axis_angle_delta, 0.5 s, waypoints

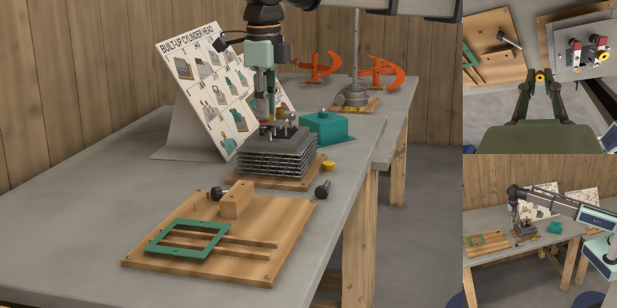R 557 550 151, 0 0 -100, -13 -99 0, 16. Base. Camera 208 1633 446, 34 -88 -32, -94 -35 -4

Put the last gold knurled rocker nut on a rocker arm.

position: 1.2 -7.7 0.6; rotation: 0.00 0.00 1.00 22.8; gripper: 0.0
base: 0.0 -0.1 0.0
